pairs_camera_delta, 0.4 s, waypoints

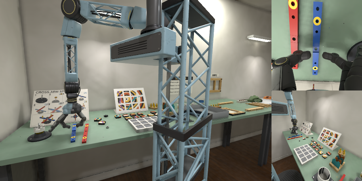R -433 254 851, -2 99 12, -91 3 -41, 33, tips 0 -29 158, 30 125 157, 0 27 160, -30 124 158. Base. Camera 392, 0 -99 -12

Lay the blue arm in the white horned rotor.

position x=+1 y=+37 z=+6 rotation rx=-0.3 ry=+0.0 rz=+0.3 thumb thumb_x=+0 thumb_y=+0 thumb_z=+0 index index_x=+0 index_y=+0 index_z=-1 middle middle_x=+0 middle_y=+0 middle_z=+0 ring ring_x=+0 ring_y=+1 ring_z=-1 | base forward=+0 left=+0 turn_left=+0.0
